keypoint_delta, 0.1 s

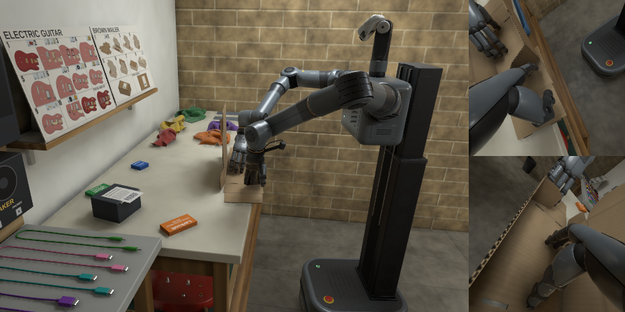R 40 608 1433, -12 99 0, -18 -2 -98, 96, tips 17 -13 121, 29 101 125, 6 107 125, -18 107 121. L 98 577 1144, 2 91 -42, 5 -42 -91, 72, tips 35 -60 102, 33 -143 96, 6 -154 101, -22 -144 98. Base. Camera 1465, 1 37 93, 100 -2 0

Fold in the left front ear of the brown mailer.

R499514498502495502506506523t500499501i499490502m500501500r500500499 L472502519501498497500501505t500500500i500500500m500496494r500499499 B500500500
